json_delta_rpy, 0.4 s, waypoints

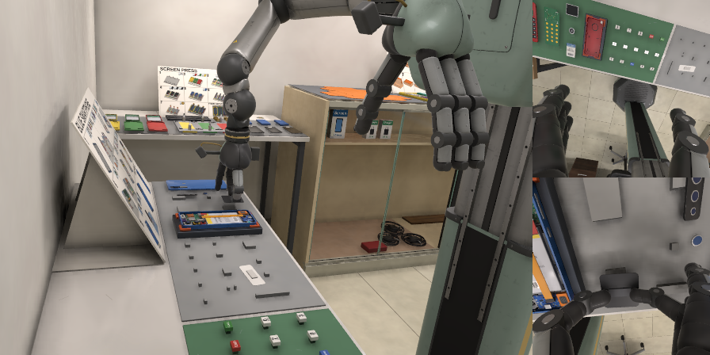R 350 -397 891, 1 0 -100, -20 -98 0, 21, tips 0 -22 129, 23 86 141, 0 18 130, -23 91 139. L 408 197 1191, 0 0 -100, 0 -100 0, 126, tips 0 76 145, 23 -74 147, 0 -74 147, -23 -74 147. Base. Camera 769 556 1282, -45 -84 -30, -89 44 9

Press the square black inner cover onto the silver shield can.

{"right": {"position": {"x": 4.2, "y": 1.8, "z": 10.1}, "grip": 0.05, "thumb": {"thumb_x": 0.0, "thumb_y": 3.8, "thumb_z": -1.6}, "index": {"index_x": 0.0, "index_y": -3.0, "index_z": 1.7}, "middle": {"middle_x": 0.0, "middle_y": -4.7, "middle_z": -2.0}, "ring": {"ring_x": 0.0, "ring_y": -3.9, "ring_z": 2.5}}, "left": {"position": {"x": 0.2, "y": 0.1, "z": -0.1}, "rotation": {"roll": 0.0, "pitch": -0.1, "yaw": 0.0}}}
